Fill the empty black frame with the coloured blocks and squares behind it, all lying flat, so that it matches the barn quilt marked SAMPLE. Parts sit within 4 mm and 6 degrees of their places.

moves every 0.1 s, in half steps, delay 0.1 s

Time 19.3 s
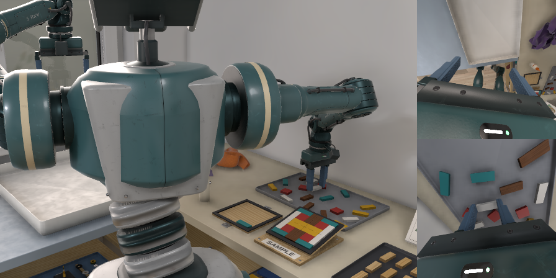C518 R586648588500600500415500447044e592560520 L399563567500600500596500530110e368529501

R450480449500494500500
R436486433500494500500
R427490425500494500500
R424492423500494500500e517502454
R422496422499492502500e513504461
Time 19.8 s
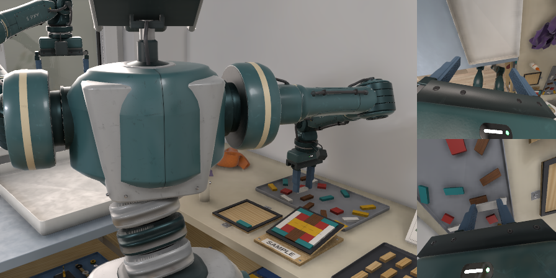C518 R569644571500600501418501443044e598558507 L399563567500600500596500530110e368529501

R421498419499492502500e510504466
R421500419499492502500e506502475
R421502419498492499500e501500487
R422504422498492499500e498500499
R424508423499494502500e497502508
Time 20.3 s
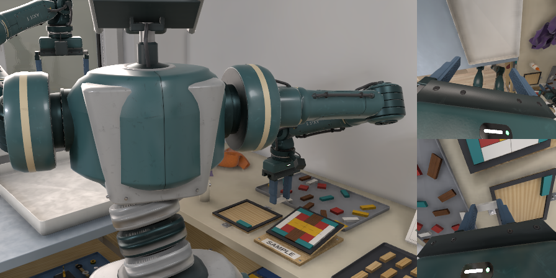C518 R549644549501600500423501437044e600559502 L399563567500600500596500530110e368529502

R429510429499494502500
R440512438499494502500
R455514455500496500500
R470514469
R485508486499498502500
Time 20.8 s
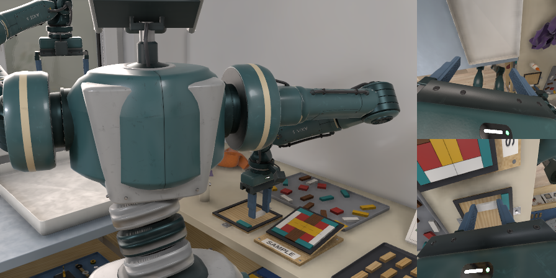C518 R534647534500600501425501434044e598560508 L399563567500600500596500530110e368530501

hold
hold
R501512498
R501522498
R500518496
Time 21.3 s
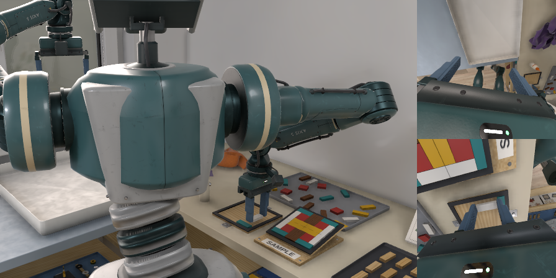C518 R534650534500600500426500433044e597560509 L399563567500600500596500530110e368530501

R499508494
hold
R498500496500500500506
hold
hold
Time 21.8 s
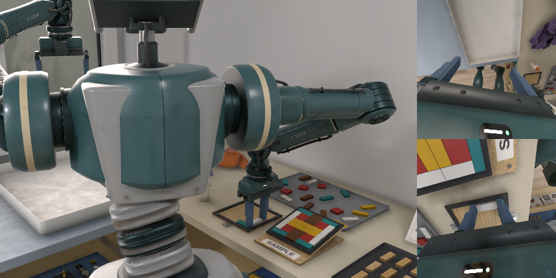C518 R534651533500600500426500433044e597560510 L399563567500600500596500530110e368530501

hold
hold
hold
hold
R500492500
R502482504500500500489
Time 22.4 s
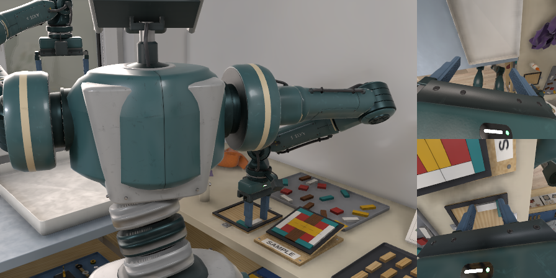C518 R534651533500600500426500433050e597560510 L399563567500600500596500530110e368530501

R515476521
R529476540500502500500
R547480556500504500500
R561486565498504499500
R572492565500504500500
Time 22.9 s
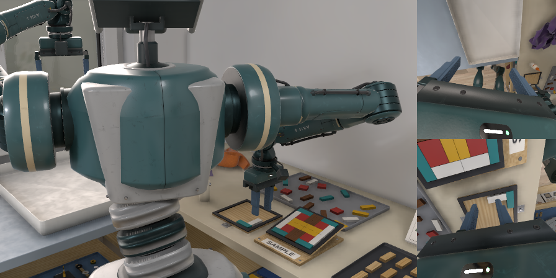C518 R541645542500600500424500434039e599559503 L399563567500600500596500530110e368530501

R578494559500506500500
R584496551501506498500
R587500542501504498500e504504474
R590502529500504500500e504506467
R595502518500506500500e507502467
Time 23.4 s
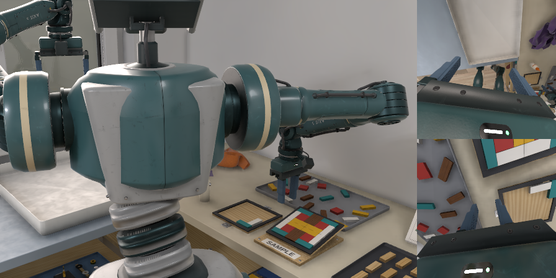C518 R563644556500600500422500438039e601559496 L399563567500600500596500530110e368530501

R599504509501506498500e505500465
R601508498501504498500
R594510491500504500500
R583512484500504500500
R562514485
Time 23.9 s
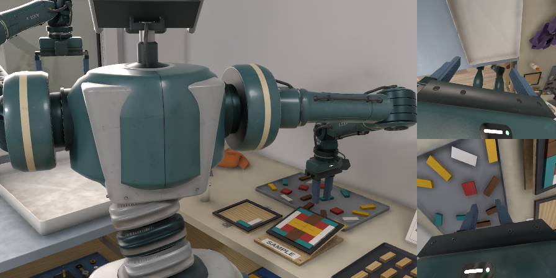C518 R589646556500600500419499441039e602559488 L399563567500600500596500530110e368530501

R541512488501502498500
R520508494
hold
hold
hold
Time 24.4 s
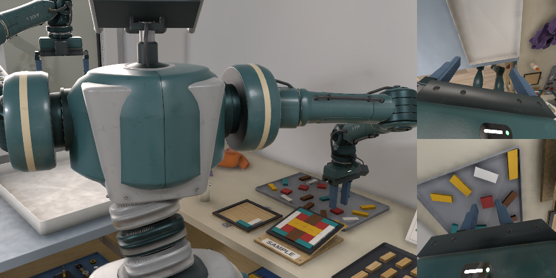C518 R596648555500600500418500442039e602559487 L399563567500600500596500530110e368530501

R498510499
R497520498500502500500
R498520499
R499512502
hold
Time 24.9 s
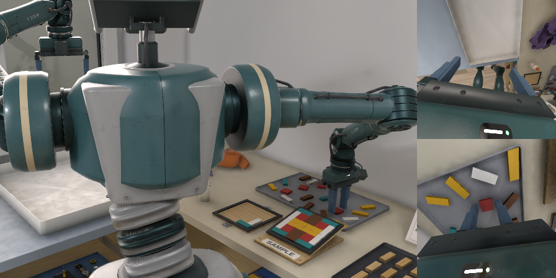C518 R596652554500600500418500443039e602559489 L399563567500600500596500530110e368530501

hold
R500500500500500500486
hold
hold
hold
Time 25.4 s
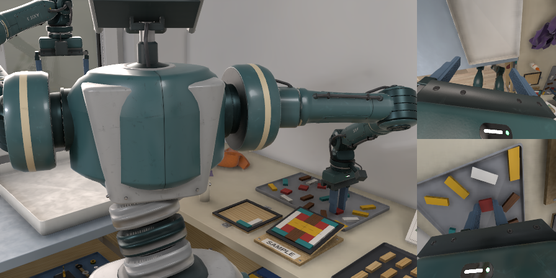C518 R596652554500600500418500443028e602559489 L399563567500600500596500530110e368530501

R500498500
R500488500e500506493
R497478501e501504487
R476474508500498500500e499506497
R452476517
R427480522500496500500
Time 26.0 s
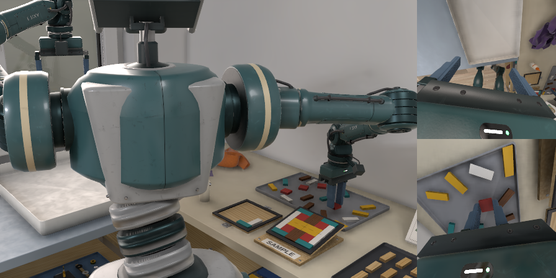C518 R591647556500600500418501442028e602560488 L400563567500600500596500530110e368529501

R411484521
R399488516500496500500
R396492507499494502500
R398496496499494502500
R400498486500494500500
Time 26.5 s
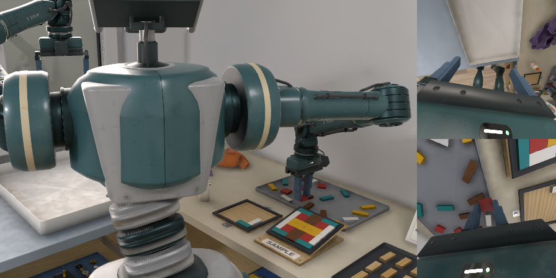C518 R565644559500600500421500439028e600559499 L399563567500600500596500530110e368529501

R402500475500494500500
R404502465500496500500
R407504452500496500500
R412506444500494500500
R422510441499494502500
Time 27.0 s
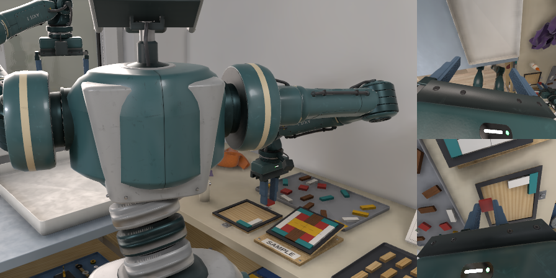C518 R540645548501600500424501435028e597559509 L399563567500600500596500530110e368529501

R433512441499496502500
R452514453
R470512469500498500500
R486508484
hold
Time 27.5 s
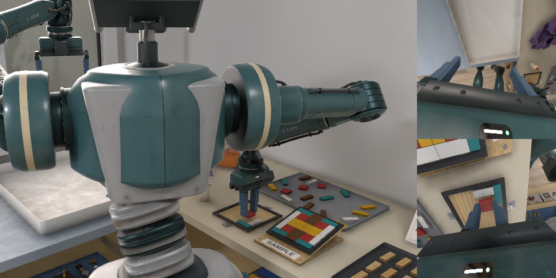C518 R528648537500600500426500433028e594561517 L399563567500600500596500530110e368529501

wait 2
R500500500
R500502500
R500512500
R501520498500502500500e496496514
R500516493e497496508
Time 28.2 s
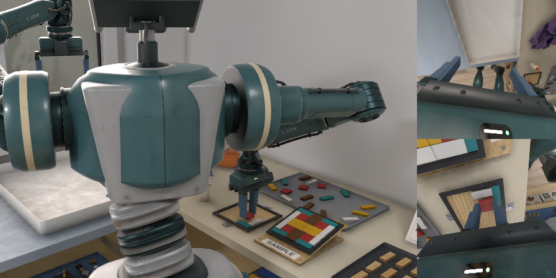C518 R528650537500600500426500433028e593561518 L399563567500600500596500530110e368529501

R499506494
R500504493
R499502497500500500506
R499500497
hold
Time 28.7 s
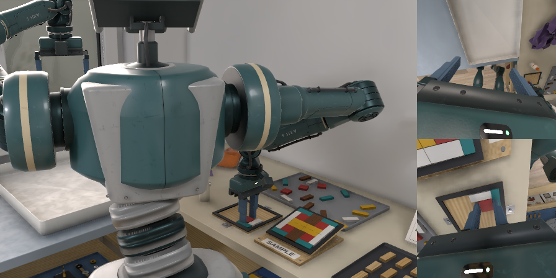C518 R528651536500600500425500434034e593561518 L399563567500600500596500530110e368529501

hold
hold
R500490500
R503482502500500500522
R516476515
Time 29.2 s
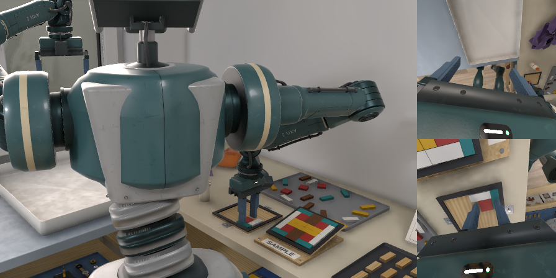C518 R528649536500600500425500434039e594561517 L399563567500600500596500530110e368529501

R534476531500502500500
R555482547
R569488559500504500500
R580492565500504500500
R585494568500504500500
